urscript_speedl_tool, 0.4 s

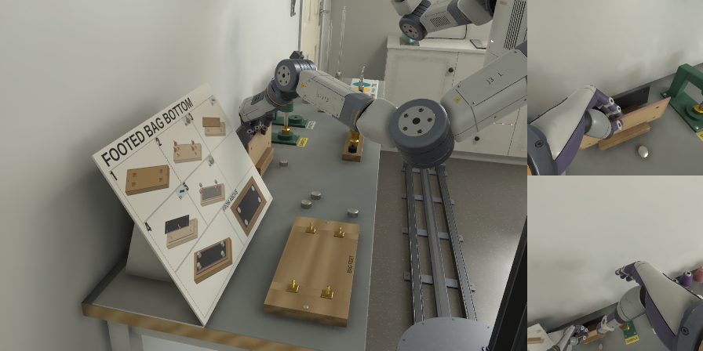R 118 56 1393, -53 57 -62, -71 11 70, 96, tips 15 -12 123, 21 106 124, 4 106 125, -13 107 122, -28 104 102. L -4 409 1125, 10 91 41, 97 1 -25, 0, tips 15 -38 124, 24 -52 125, 6 -52 126, -10 -40 58, -21 -39 53. Base. Camera 515, 1 43 90, 100 -2 0

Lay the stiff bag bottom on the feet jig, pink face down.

speedl(in_tool([0.000, 0.000, 0.000, 0.00, 0.00, 0.00]), a=5) # right
rq_move(0) # right
set_thumb([0.000, 0.000, 0.000]) # right
set_index([0.000, 0.000, 0.000]) # right
set_middle([0.000, 0.000, 0.000]) # right
set_ring([0.000, 0.000, 0.000]) # right
set_little([0.000, 0.000, 0.000]) # right
speedl(in_tool([0.043, 0.053, -0.081, -0.01, -0.05, 0.04]), a=5) # left
rq_move(255) # left
set_thumb([0.000, 0.000, 0.000]) # left
set_index([0.000, 0.000, 0.000]) # left
set_middle([0.000, 0.000, 0.000]) # left
set_ring([0.001, -0.002, -0.003]) # left
set_little([-0.001, -0.003, -0.002]) # left
set_base([0.000, 0.000, 0.000])
